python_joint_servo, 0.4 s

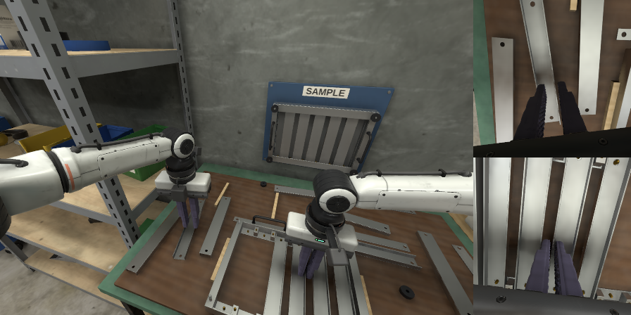R joints 87 65 -98 127 82 -82 -84, 355 -259 29, 0 0 -100, 55 83 0, 8. L joints 96 0 -106 54 104 -81 31, 553 0 63, -1 0 -100, -37 -93 0, 19. Torso joints 399. Base. Camera 156 -25 511, 82 -24 -52, -28 -96 0
right.servo_j([1.520, 1.129, -1.717, 2.210, 1.436, -1.428, -1.463])
right.gripper.move(0.008)
left.servo_j([1.668, 0.001, -1.854, 0.951, 1.820, -1.408, 0.534])
left.gripper.move(0.019)
torso.move(0.399)
base.move(0.000, 0.000, 0.000)

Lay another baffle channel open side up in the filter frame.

right.servo_j([1.529, 1.132, -1.709, 2.214, 1.448, -1.439, -1.463])
right.gripper.move(0.009)
left.servo_j([1.608, -0.012, -1.868, 0.941, 1.778, -1.354, 0.541])
